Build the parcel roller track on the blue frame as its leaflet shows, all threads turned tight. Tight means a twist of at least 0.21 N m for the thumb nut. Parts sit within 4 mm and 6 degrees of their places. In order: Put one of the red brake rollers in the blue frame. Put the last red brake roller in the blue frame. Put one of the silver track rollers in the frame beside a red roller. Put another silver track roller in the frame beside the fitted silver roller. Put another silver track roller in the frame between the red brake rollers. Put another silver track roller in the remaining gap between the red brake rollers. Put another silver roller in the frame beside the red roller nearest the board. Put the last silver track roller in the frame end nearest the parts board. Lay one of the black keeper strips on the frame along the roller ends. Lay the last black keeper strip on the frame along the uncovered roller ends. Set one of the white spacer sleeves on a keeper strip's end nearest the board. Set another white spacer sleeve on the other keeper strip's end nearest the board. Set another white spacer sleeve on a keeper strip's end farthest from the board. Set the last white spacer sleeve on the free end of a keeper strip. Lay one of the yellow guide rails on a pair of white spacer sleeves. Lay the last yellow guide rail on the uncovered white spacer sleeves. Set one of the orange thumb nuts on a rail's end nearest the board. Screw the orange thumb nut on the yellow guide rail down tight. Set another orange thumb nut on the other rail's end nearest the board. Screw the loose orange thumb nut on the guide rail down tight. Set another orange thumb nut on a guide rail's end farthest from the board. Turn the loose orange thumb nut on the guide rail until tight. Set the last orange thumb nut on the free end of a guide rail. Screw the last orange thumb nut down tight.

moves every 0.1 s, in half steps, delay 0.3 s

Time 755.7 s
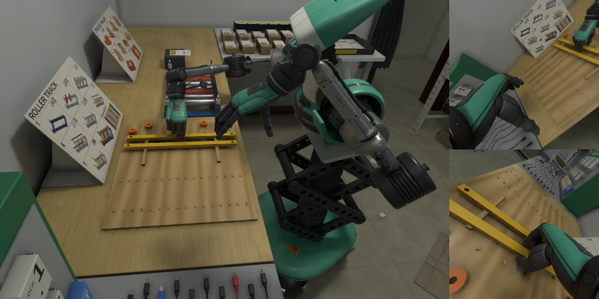C538 R468670490500600500511500401010t515529624i515564626m506544574r490540566l479539560e519635574 L516603403500600500600500493096t515512623i521394624m504394625r487393622l472396602e597608368

Rt502519493i503481492m500500497r500500497
Rt502521492i503481492l501500497
R500494500i504480492m500500497r500500497
R500478500t502521493m500500497r500500497l501501497
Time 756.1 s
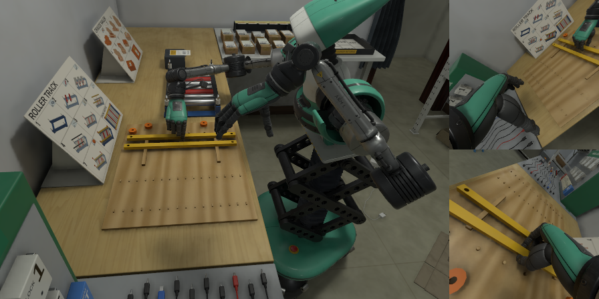C538 R468670490500600500511500401007t515531625i515561626m506544573r490540565l479539559e519635573 L516603403500600500600500493096t515512623i521394624m504394625r487393622l472396602e597608368

R500458500m500500497
R501438499m500500497r500500497l500500498
R501422501m500500497l500500498
R496406513500506500500t504520493m500500497r500501497l500500498
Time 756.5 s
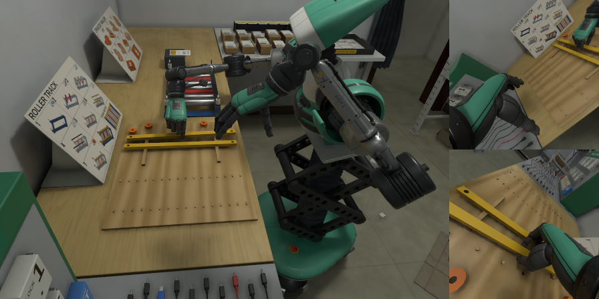C538 R468667490500600500510500401006t515532624i517561626m506544569r490540561l479540556e519635573 L516603403500600500600500493096t515512623i521394624m504394625r487393622l472396602e597608368

R494402527500514500500e496454516
R487418548500524500500t505520493m500500497l500501498e505460535
R482440568500532500500e514474549
R478468578500536500500m500501498r499501499e523488557
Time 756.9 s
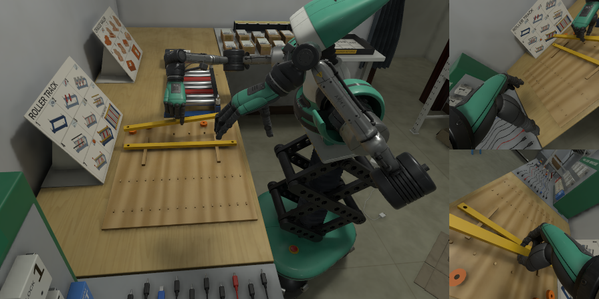C538 R468650491500600500507500400006t514532624i518561626m506544566r490541558l479540553e517629573 L516603403500600500600500493096t515512623i521394624m504394625r487393622l472396602e597608368

R478488578500538500500e529496557
R480496580501538499500r500501499l500501499e531498554
R480496580501538499500e531498551
R478498578500538500500e531496549
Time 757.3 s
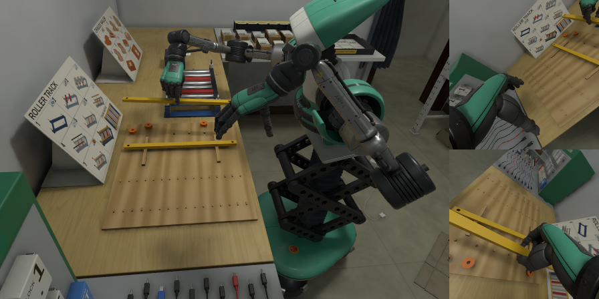C538 R464640506499600500483500401006t515532624i518561626m506545563r490541557l478541552e520622583 L516603403500600500600500493096t515512623i521394624m504394625r487393622l472396602e597608368

R480498577500538500500t504521493r500501499
R480496580500538500500
R480498580500538500500
R478498578501536501500
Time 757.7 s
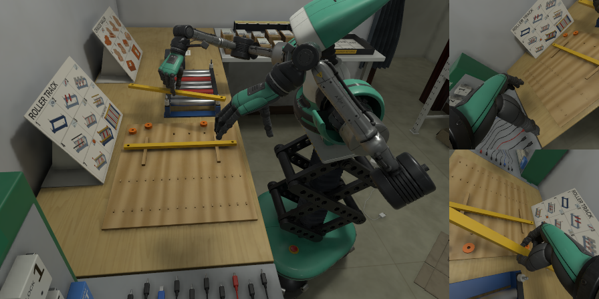C538 R459640523500600500455500410006t515532624i518561626m506545563r490542556l478542551e527622594 L516603403500600500600500493096t515512623i521394624m504394625r487393622l472396602e597608368

R480498577503536500500
R481498578501538499500
R481498578500538500500
R478496578500538500500t505520493e528488523
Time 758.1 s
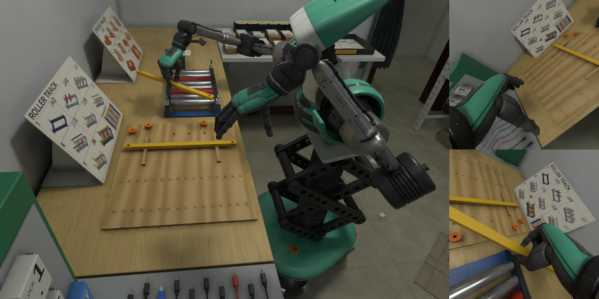C538 R454640540500600500432500426006t516532624i518561626m506545563r490543556l478542551e534621602 L516603403500600500600500493096t515512623i521394624m504394625r487393622l472396602e597608368

R478496578501538501500
R481496578501538501500
R482500577501538499500
R481500573500536500500
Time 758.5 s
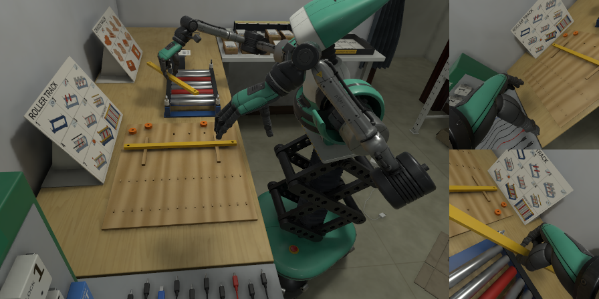C538 R449639557500600500414500449006t516532624i518561626m506545563r490543556l478542551e539620607 L516603403500600500600500493096t515512623i521394624m504394625r487393622l472396602e597608368

R481502567500532500500
R485506557501528501500
R489510544501522501500t500521493
R494514530500514500500
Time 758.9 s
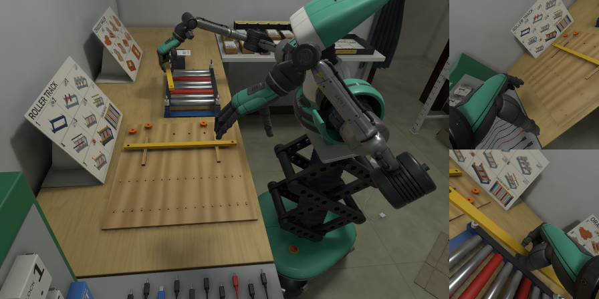C538 R445640573500600500403500475007t519532624i518561626m506545563r490543556l478542551e542619610 L516603403500600500600500493096t515512623i521394624m504394625r487393622l472396602e597608368

R496514518500508500500
R499508510
R500502503501502501500
R501498499
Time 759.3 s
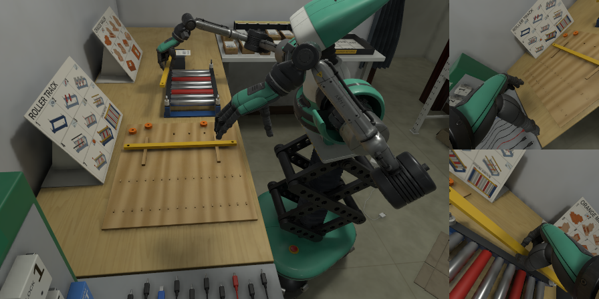C538 R443643582500600500401500489006t519532624i518561626m506545563r490543556l478542551e544619611 L516603403500600500600500493096t515512623i521394624m504394625r487393622l472396602e597608368

hold
hold
hold
hold
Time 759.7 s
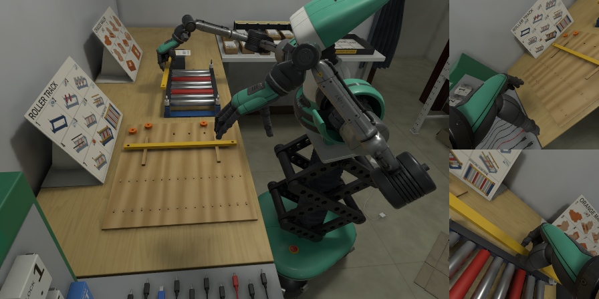C538 R442644583499600500401499490006t518532624i518561626m506545563r490543556l478542551e544620611 L516603403500600500600500493096t515512623i521394624m504394625r487393622l472396602e597608368

R503506500503500500500
R504514498506500500500
R504516498507500501500
R503512500507500501500
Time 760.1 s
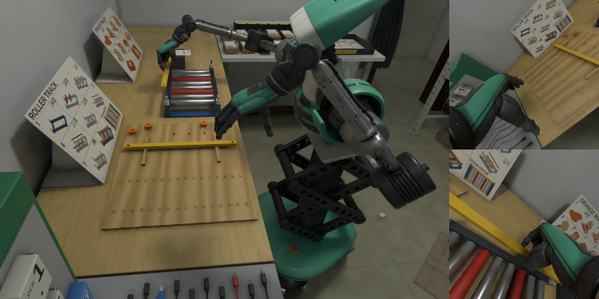C538 R442644583499600500401499490006t518532624i518561626m506545563r490543556l478542551e544620611 L516603403500600500600500493096t515512623i521394624m504394625r487393622l472396602e597608368

R501506499
hold
hold
hold
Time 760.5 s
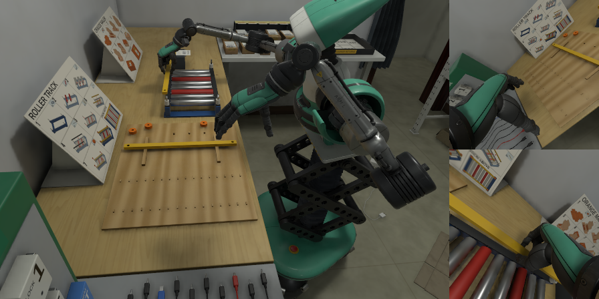C538 R443648583499600505400500490006t518532624i518561626m506545563r490543556l478542551e545620612 L516603403500600500600500493096t515512623i521394624m504394625r487393622l472396602e597608368

hold
R504492501503500500500
R509490503507500501500
R507494501507500501500
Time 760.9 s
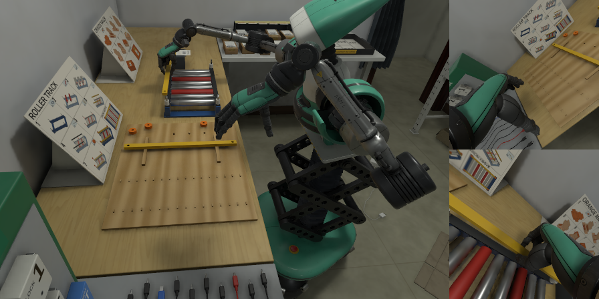C538 R443648583499600505400500490006t518532624i518561626m506545563r490543556l478542551e545620612 L516603403500600500600500493096t515512623i521394624m504394625r487393622l472396602e597608368

R506498500
R503504500501500499500
R501506501
R501508501
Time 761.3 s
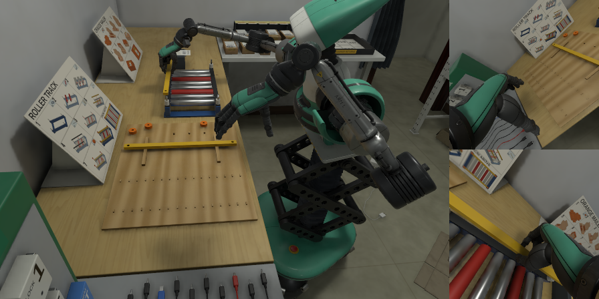C538 R444647583499600509400500490006t518532624i518561626m506545563r490543556l478542551e545620612 L516603403500600500600500493096t515512623i521394624m504394625r487393622l472396602e597608368

R503506500
R501504499
hold
hold
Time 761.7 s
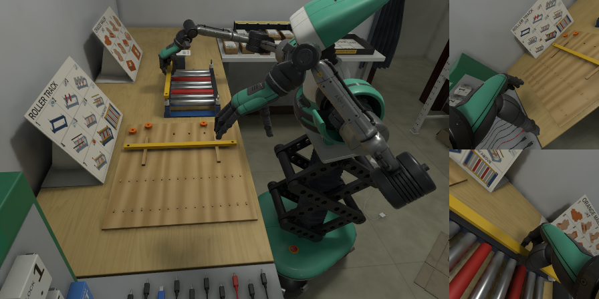C538 R444649583499600510400500490006t518532624i518561626m506545563r490543556l478542551e545620612 L516603403500600500600500493096t515512623i521394624m504394625r487393622l472396602e597608368

hold
hold
R499498499501498501500
R496500499501496501500
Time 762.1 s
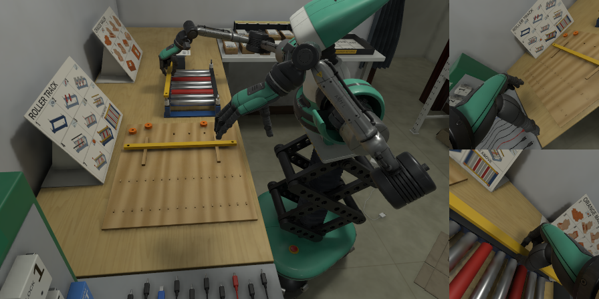C538 R444650583499600510400500490006t518532624i518561626m506545563r490543556l478542551e546621612 L516603403500600500600500493096t515512623i521394624m504394625r487393622l472396602e597608368

R493502499501496499500
R493502499501496499500
R496502499500498500500
R500502500497500500500
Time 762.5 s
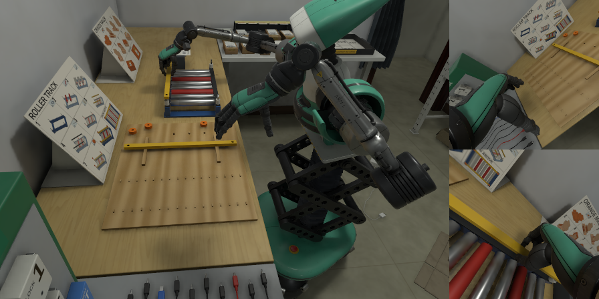C538 R443650583499599510401500488006t518532624i518561626m506545563r490543556l478542551e545621612 L516603403500600500600500493096t515512623i521394624m504394625r487393622l472396602e597608368

hold
R503500503
R501500501497500500500
R500500500
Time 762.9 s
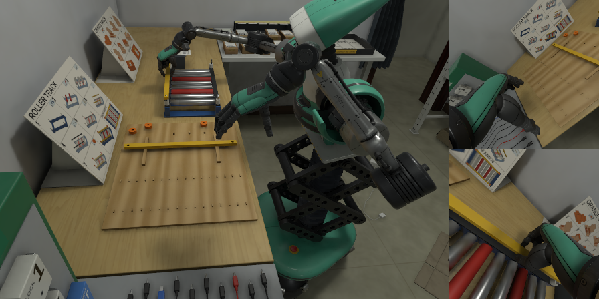C538 R443651583499600510401501487006t518532624i518561626m506545563r490543556l478542551e544621611 L516603403500600500600500493096t515512623i521394624m504394625r487393622l472396602e597608368

hold
hold
hold
hold
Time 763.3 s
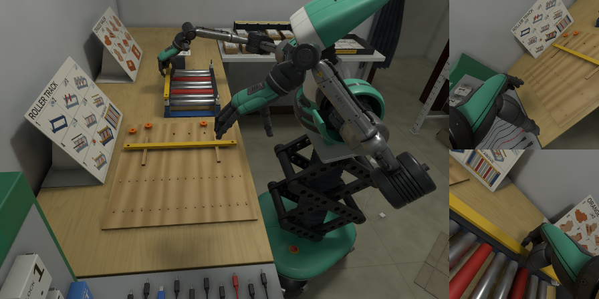C538 R443652583500600508401501487006t518532624i518561626m506545563r490543556l478542551e545621612 L516603403500600500600500493096t515512623i521394624m504394625r487393622l472396602e597608368

hold
R503500500
R503502500
R503502500
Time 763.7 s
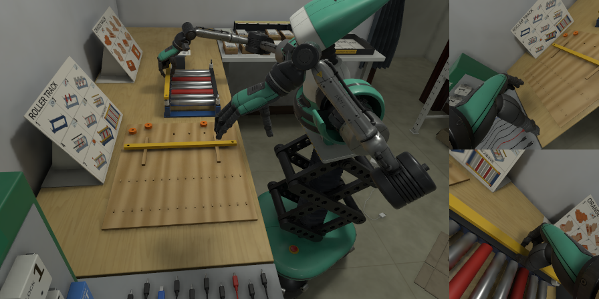C538 R443652583500600508401501487006t518532624i518561626m506545563r490543556l478542551e545621612 L516603403500600500600500493096t515512623i521394624m504394625r487393622l472396602e597608368

R500502500497500500500
R500502497
R503502497500500500500
R504500498
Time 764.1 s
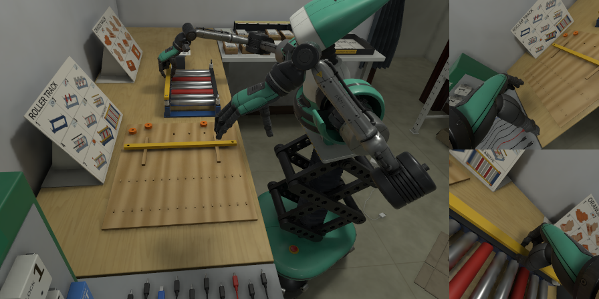C538 R443652583499600508401501487006t518532624i518561626m506545563r490543556l478542551e545622612 L516603403500600500600500493096t515512623i521394624m504394625r487393622l472396602e597608368

R504498501
R503498503t500520493
R500500503
R500508503
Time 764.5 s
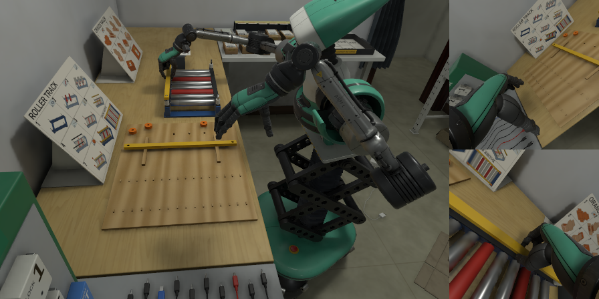C538 R443653583499600508401500487006t518532624i518561626m506545563r490543556l478542551e545622612 L516603403500600500600500493096t515512623i521394624m504394625r487393622l472396602e597608368

R501514499
R501510499
hold
hold
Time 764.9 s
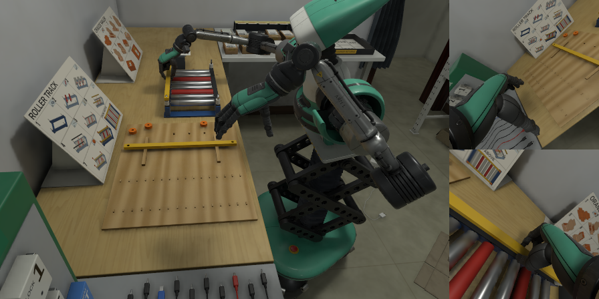C538 R443655583500600507401501487006t518532624i518561626m506545563r490543556l478542551e546622612 L516603403500600500600500493096t515512623i521394624m504394625r487393622l472396602e597608368

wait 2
Rt500515495i500484495
Rt500505499i500495499
Rt500499500i501500500
R500498500i501501500
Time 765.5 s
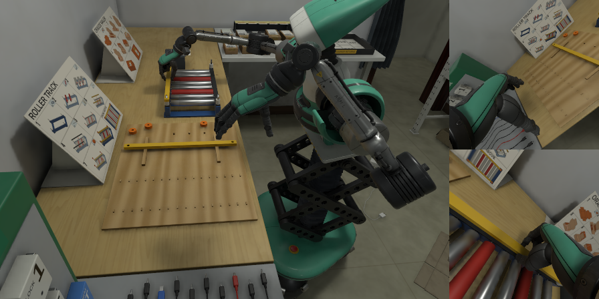C538 R443656583500600508401501487006t517532624i518561626m506545563r490543556l478542551e546622612 L516603403500600500600500493096t515512623i521394624m504394625r487393622l472396602e597608368

Rt501498500i501501500
Rt500498500i500502500
Rt500496499i500503499
Rt500497500
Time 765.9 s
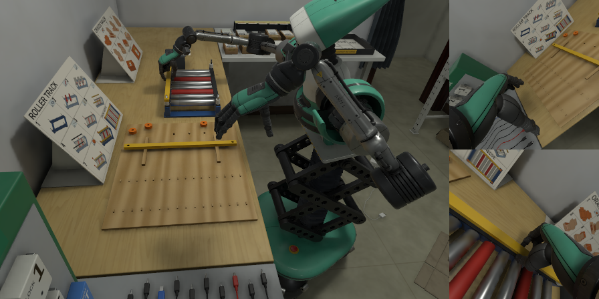C538 R443656583500600508401500487009t517530625i517563626m506545563r490543556l478542551e546622612 L516603403500600500600500493096t515512623i521394624m504394625r487393622l472396602e597608368

Rt499498500i499502500m500499505r500499502l500499501
Ri498501500m500498507r500498506l501498505
Rt498500500m500498507r500499504l500499504
Rm500500506r499501505l500499503
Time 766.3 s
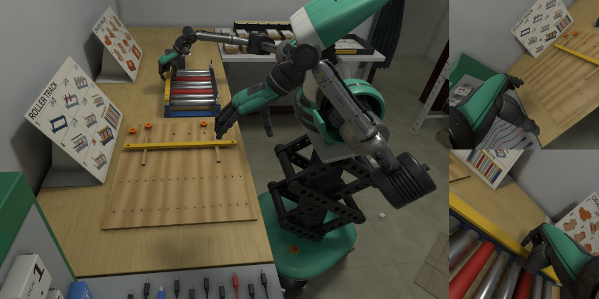C538 R443656583499600508401500487014t517527624i517566625m506545563r490543556l478542551e546622612 L516603403500600500600500493096t515512623i521394624m504394625r487393622l472396602e597608368

R500498500m500500502r500499504l501498503
R500496500m500500502r500499505l501498503
R500490500m500500502
R501476499e497488500
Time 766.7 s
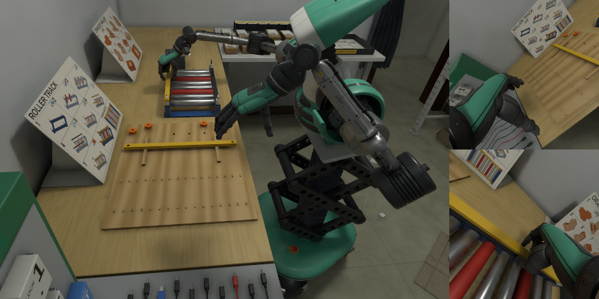C538 R443656583500600508401500487014t516526624i516567625m506543571r490541561l478540555e546622612 L516603403500600500600500493096t515512623i521394624m504394625r487393622l472396602e597608368

R501462499r500500501l500501501
R503448494500498500500
R505442483500494500500m500500501l500501501
R511460456499482499500
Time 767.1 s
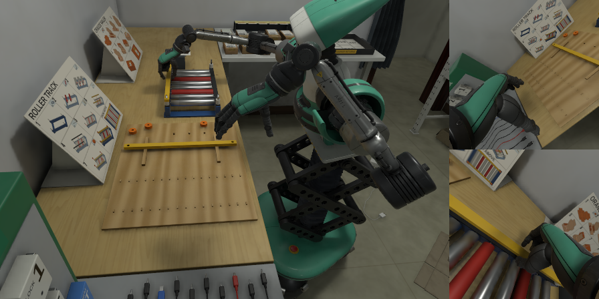C538 R443653583499600508401500487014t515526624i516567625m506543573r490540565l479538558e545621612 L516603403500600500600500493096t515512623i521394624m504394625r487393622l472396602e597608368

R518484429499470499500
R520498415499464499500
R520500412499462499500
R520500412499462499500e483500486
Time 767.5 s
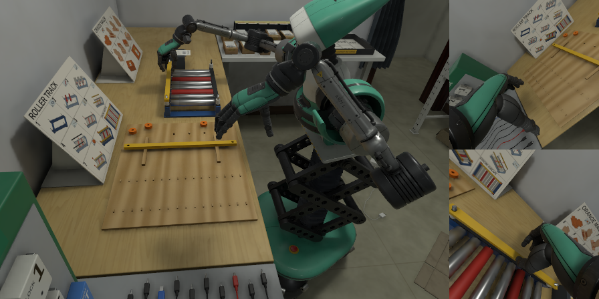C538 R444643578499600507402500481014t515526624i516567625m507543574r490540566l479539559e543619611 L516603403500600500600500493096t515512623i521394624m504394625r487393622l472396602e597608368

R523500412499464499500
R523498412497464497500
R522500410497464497500
R520500412499464499500
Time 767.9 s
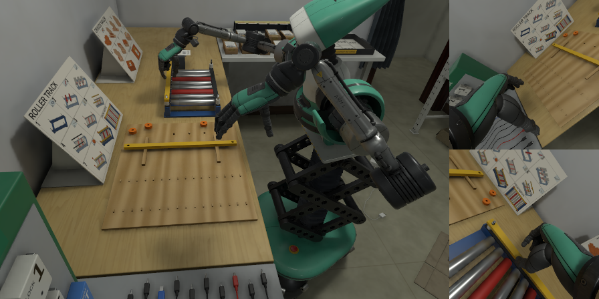C538 R449643560498600506411501455014t515526624i516567625m507543574r490540566l479539559e540620608 L516603403500600500600500493096t515512623i521394624m504394625r487393622l472396602e597608368

R520500412499462499500
R523498412497462497500
R523498412496464499500e468500464
R520500412497464500500
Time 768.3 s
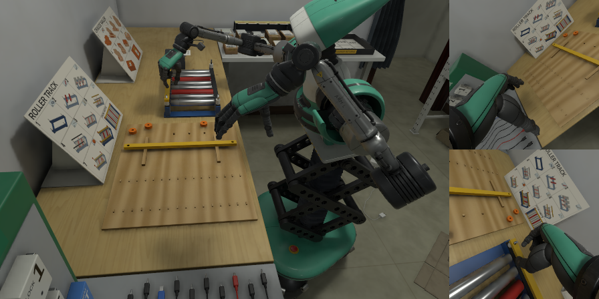C538 R453643540498600505427502432014t515526624i516567625m507543574r490540566l479539559e535622603 L516603403500600500600500493096t515512623i521394624m504394625r487393622l472396602e597608368

R520500412499464499500
R522498410499464499500
R523498412499464499500
R523500412497462497500
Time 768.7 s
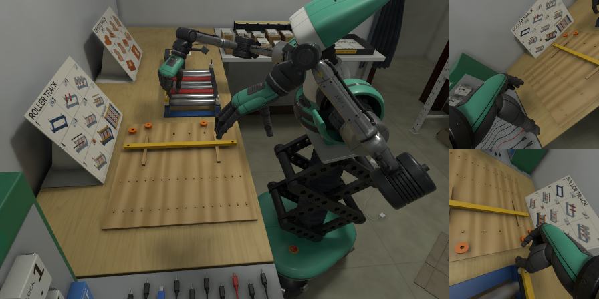C538 R458643521498600503448502414014t515526624i516567625m507543574r490540566l479539559e528622595 L516603403500600500600500493096t515512623i521394624m504394625r487393622l472396602e597608368

R522502410497462497500
R522506410497464500500e474498434
R522514413497466500500e478498436
R520532423499468499500
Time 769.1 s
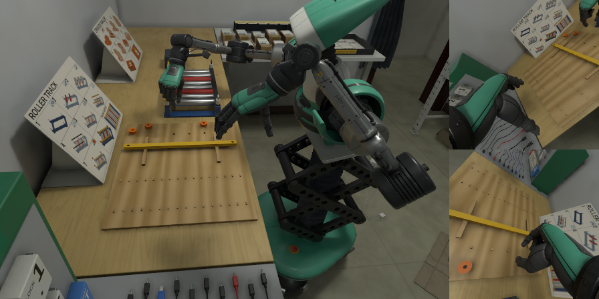C538 R463643502499600502474502403014t515526624i516567625m507543574r490540566l479539559e520624583 L516603403500600500600500493096t515512623i521394624m504394625r487393622l472396602e597608368

R518548434499472499500
R511554456497482500500
R505554477499490501500
R503544491
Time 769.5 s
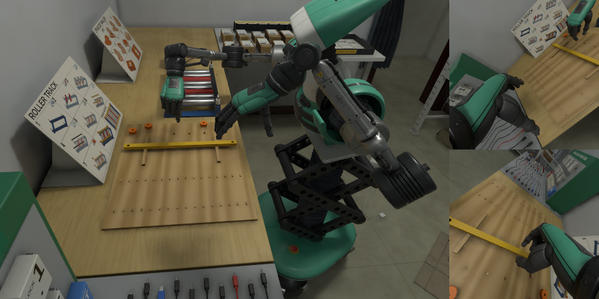C538 R468647483500600501501501400014t515526624i516567625m507543574r490540566l479539559e515624568 L516603403500600500600500493096t515512623i521394624m504394625r487393622l472396602e597608368

R503528497500498500500
R501514499
R500504500
hold
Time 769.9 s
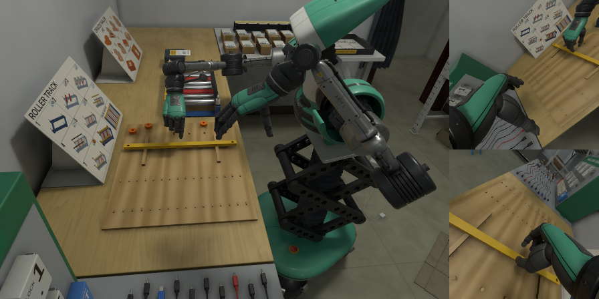C538 R469658476500600500510500401014t515526624i516567625m507543574r490540566l479539559e515629563 L516603403500600500600500493096t515512623i521394624m504394625r487393622l472396602e597608368

hold
hold
hold
hold
R500512500
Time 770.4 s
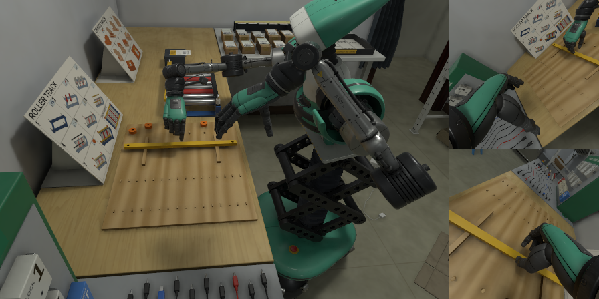C538 R469660476500600500511500401014t515526624i516567625m507543574r490540566l479539559e515630563 L516603403500600500600500493096t515512623i521394624m504394625r487393622l472396602e597608368

R500526500
R500536500
R499538501
R501532501
R501522501
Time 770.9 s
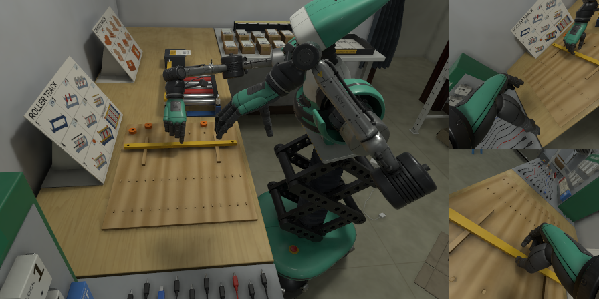C538 R469663476500600500511500401014t515526624i516567625m507543574r490540566l479539559e516632563 L516603403500600500600500493096t515512623i521394624m504394625r487393622l472396602e597608368

R500510500
hold
hold
hold
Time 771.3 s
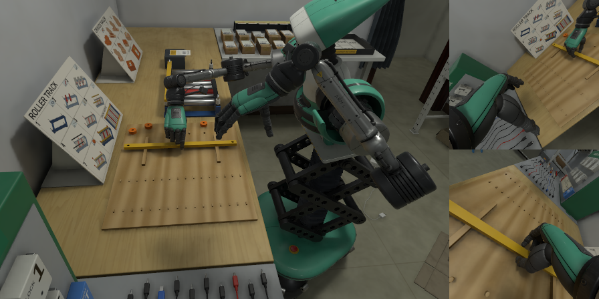C538 R469669476500600500511500401014t515526624i516567625m507543574r490540566l479539559e516635563 L516603403500600500600500493096t515512623i521394624m504394625r487393622l472396602e597608368

Rt500505500i500495500
hold
Rt500505500i500495500
Rt500502500i500495500
Rt500503499i500496499
Rt501511497i502489497m500500498r500500498l500500499
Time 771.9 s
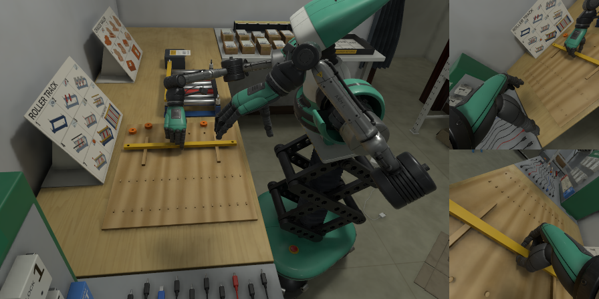C538 R469670476500600500511500401009t515530624i516564626m507543574r490540566l479539559e516635563 L516603403500600500600500493096t515512623i521394624m504394625r487393622l472396602e597608368

Rt501518494i503483493m500500497r500500497l501500497
Rt501520493i503481492
R501490501t502520493i503480492m500500497r500500497
R501470501i503481493m500500497r500500497l501501498e496482504
R500446500m500500497l501500498e492472503
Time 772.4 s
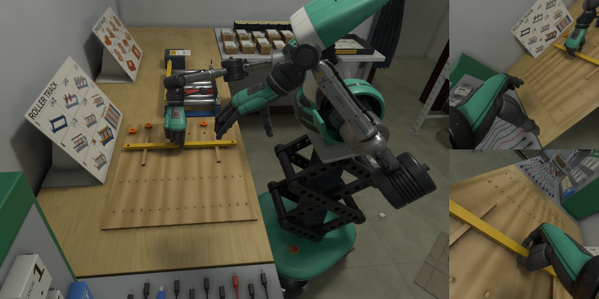C538 R469670476500600500511500401006t515531624i516561625m507543572r490540564l479539557e516635563 L516603403500600500600500493096t515512623i521394624m504394625r487393622l472396602e597608368

R500428500m500500497r500500497l500500498e492466500
R502414507500504500500m500500497l500500498
R506400520500510500500
R513408545500518500500m500500497r500501497l500501498
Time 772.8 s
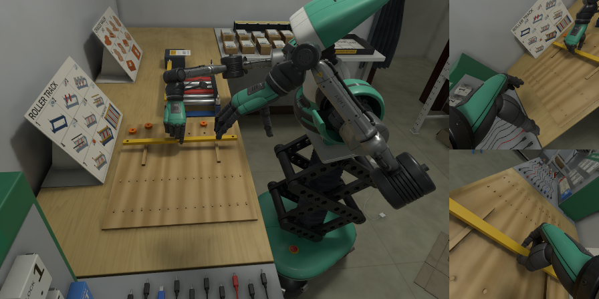C538 R469662477500600500511500401006t515532624i515561625m507544569r490540561l480539555e516632563 L516603403500600500600500493096t515512623i521394624m504394625r487393622l472396602e597608368

R519428570500528500500
R521456589499534499500
R524480594499536499500m500501498r499501499l500501499e541496599
R525494595501538499500
